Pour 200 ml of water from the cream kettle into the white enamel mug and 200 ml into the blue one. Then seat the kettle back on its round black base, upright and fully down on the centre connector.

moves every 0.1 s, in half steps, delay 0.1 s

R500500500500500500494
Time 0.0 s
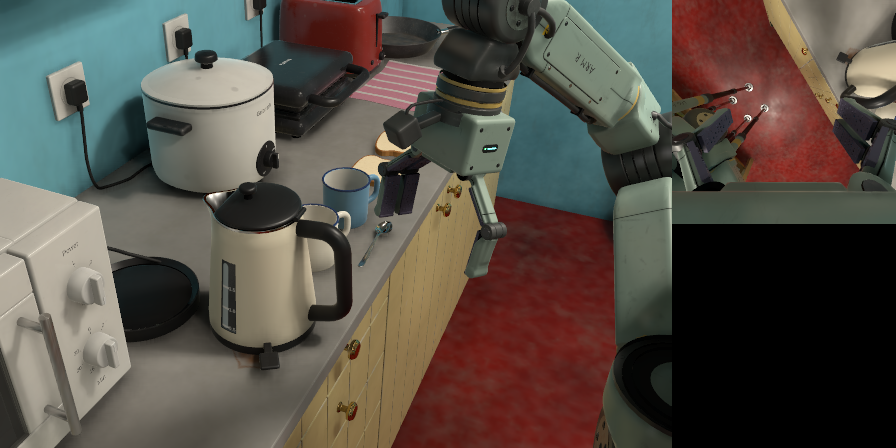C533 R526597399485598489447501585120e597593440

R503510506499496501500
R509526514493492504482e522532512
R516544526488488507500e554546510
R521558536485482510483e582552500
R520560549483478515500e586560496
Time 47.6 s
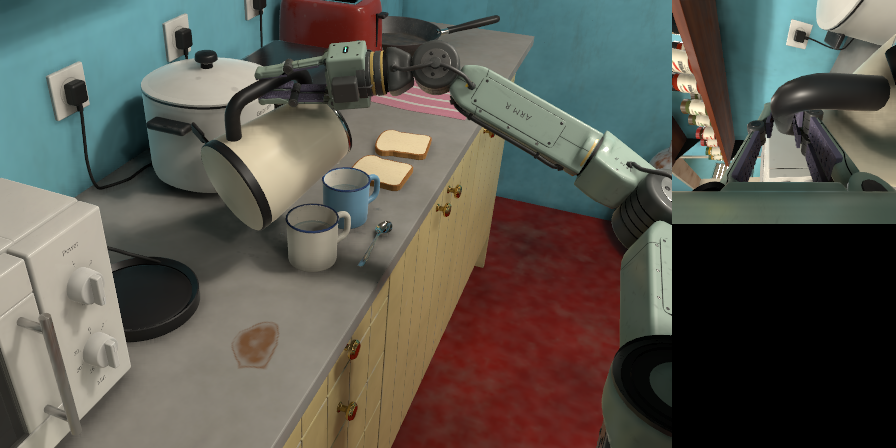C533 R477593498402515513517597516022e609617446

hold
hold
hold
hold
hold
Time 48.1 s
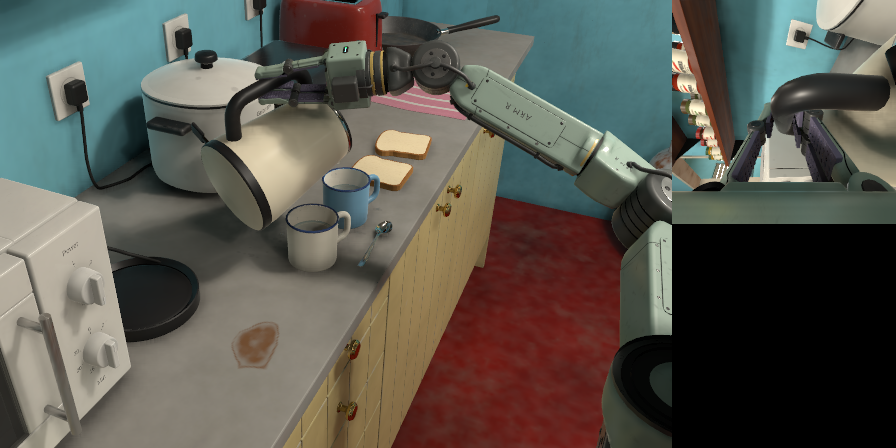C533 R477593498402515513517597516022e609617446

hold
hold
hold
hold
hold
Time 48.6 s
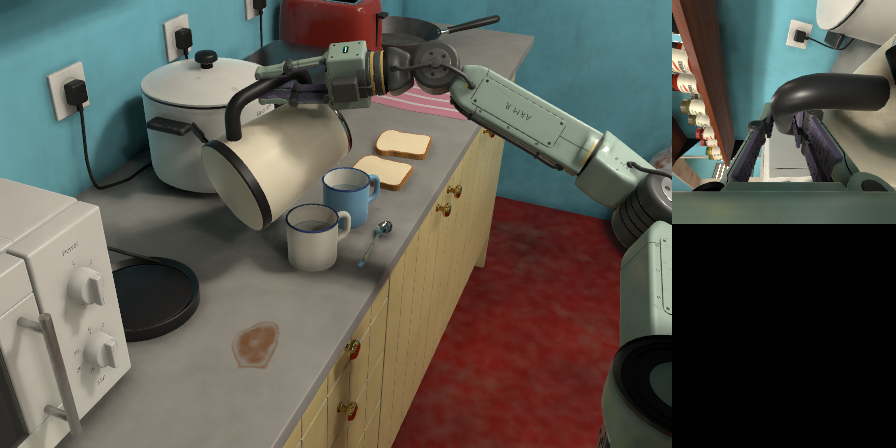C533 R477593498402515513517597516022e609617446

hold
hold
hold
hold
hold
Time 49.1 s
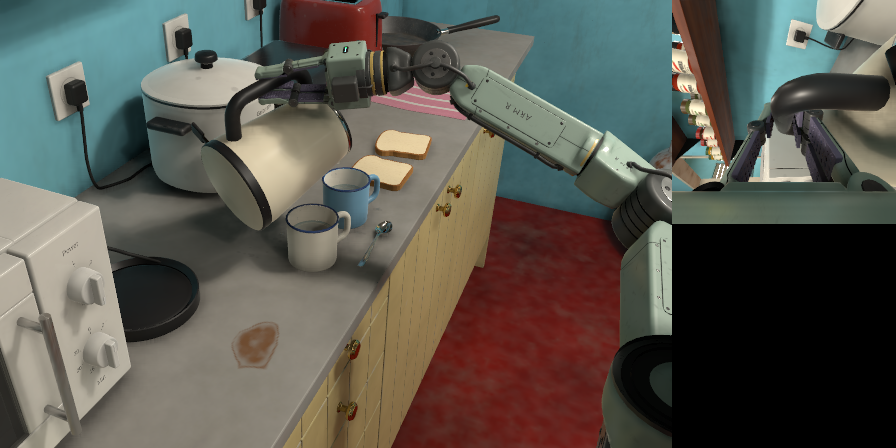C533 R477593498402515513517597516022e609617446

hold
hold
hold
hold
hold
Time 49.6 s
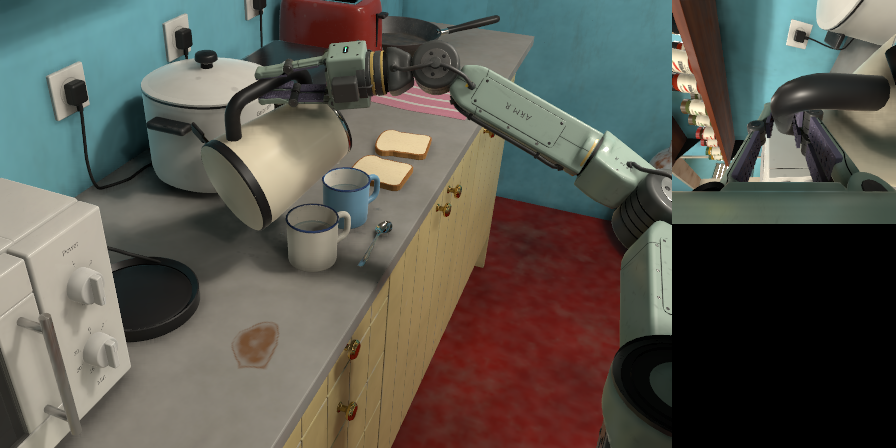C533 R477593498402515513517597516022e609617446

hold
hold
hold
hold
hold
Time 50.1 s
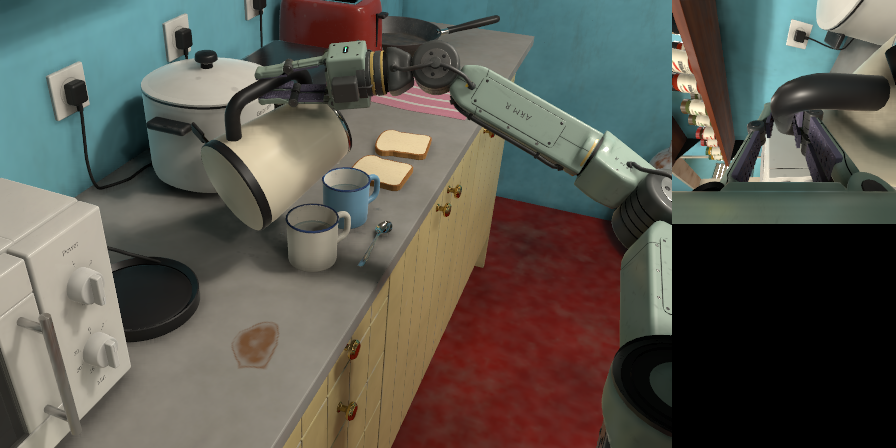C533 R477593498402515513517597516022e609617446

hold
hold
hold
hold
hold
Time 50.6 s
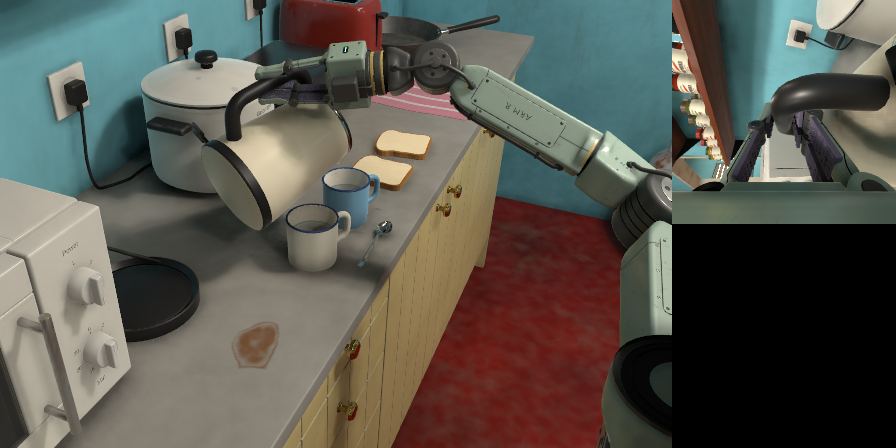C533 R477593498402515513517597516022e609617446

hold
hold
hold
hold
hold
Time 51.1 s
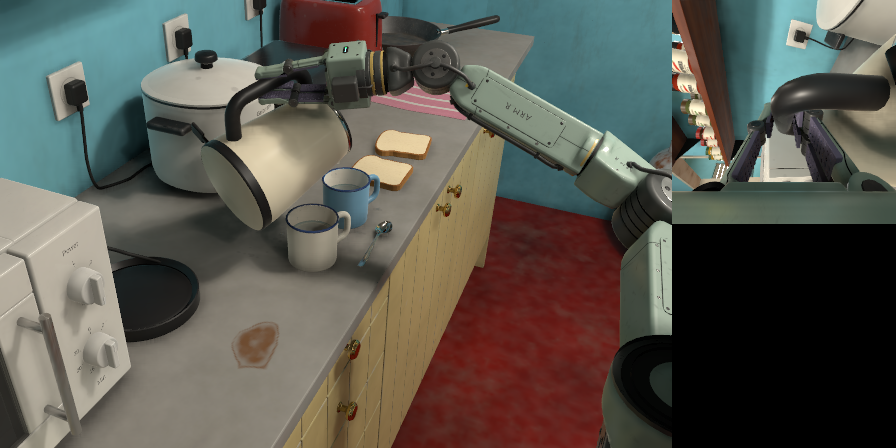C533 R477593498402515513517597516022e609617446

hold
hold
hold
hold
hold
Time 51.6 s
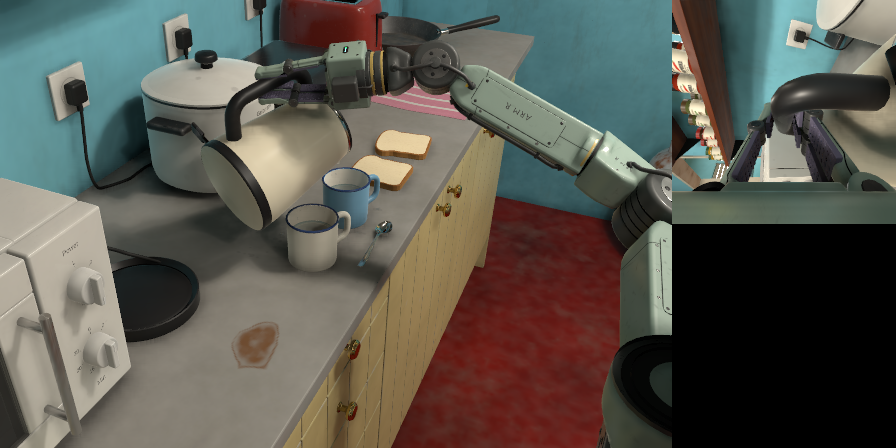C533 R477593498402515513517597516022e609617446

hold
hold
hold
hold
hold
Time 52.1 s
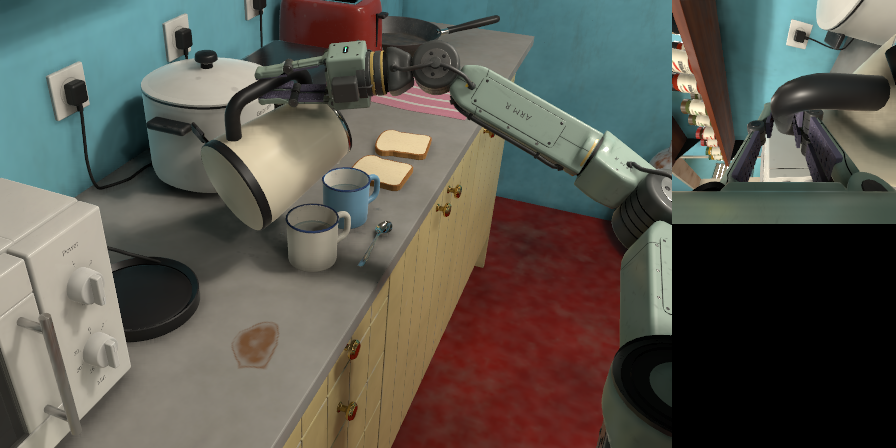C533 R477593498402515513517597516022e609617446

hold
hold
hold
hold
hold
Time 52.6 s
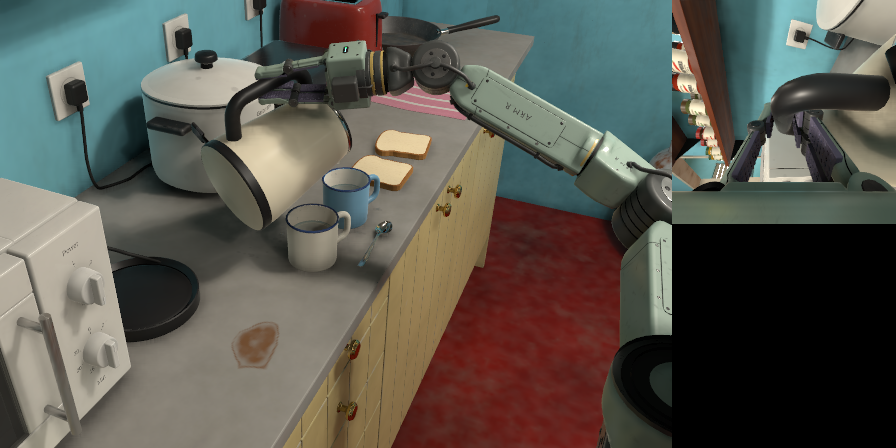C533 R477593498402515513517597516022e609617446

hold
hold
hold
hold
hold
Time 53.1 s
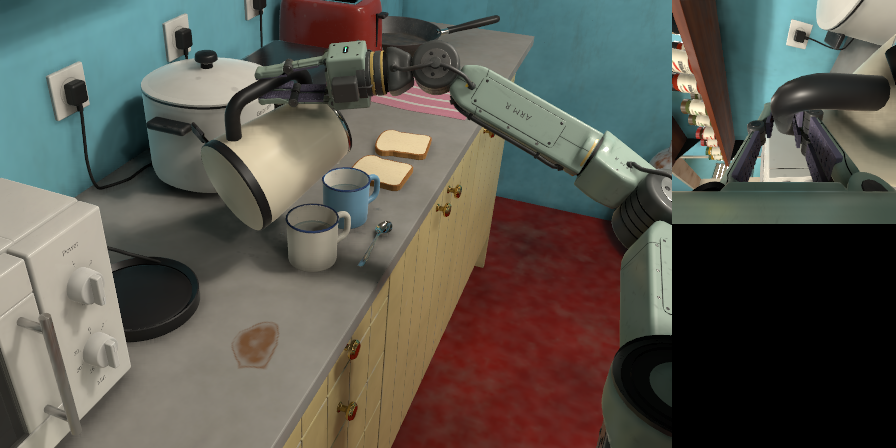C533 R477593498402515513517597516022e609617446

hold
hold
hold
hold
hold
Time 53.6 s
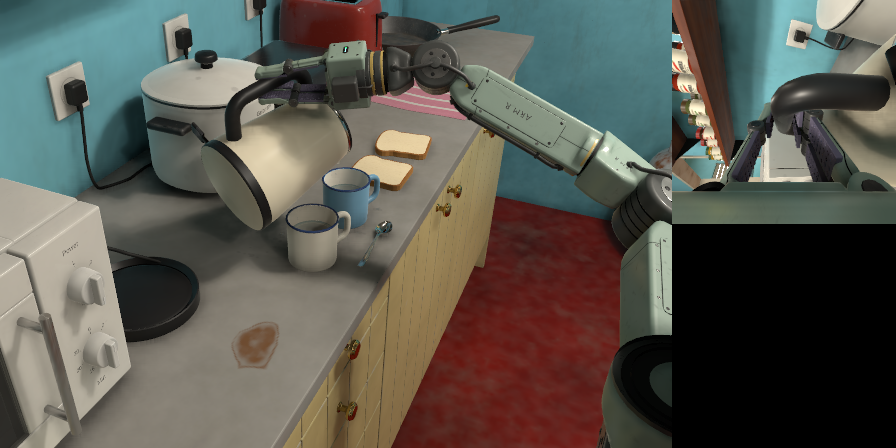C533 R477593498402515513517597516022e609617446

hold
hold
hold
hold
hold
